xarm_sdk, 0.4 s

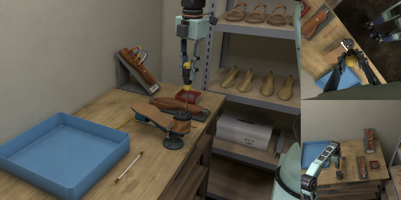R 433 -169 315, 0 0 -100, -92 38 0, 31. Base. Camera 127 677 657, 42 -79 -45, -88 -47 0
arm.set_servo_cartesian([433.3, -169.4, 314.9, -179.9, -0.1, -112.4])
arm.set_gripper_position(188)
base.move(0.0, 0.0, 0.0)

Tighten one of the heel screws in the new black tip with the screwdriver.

arm.set_servo_cartesian([434.5, -170.9, 312.8, -179.9, -0.1, -168.3])
arm.set_gripper_position(131)
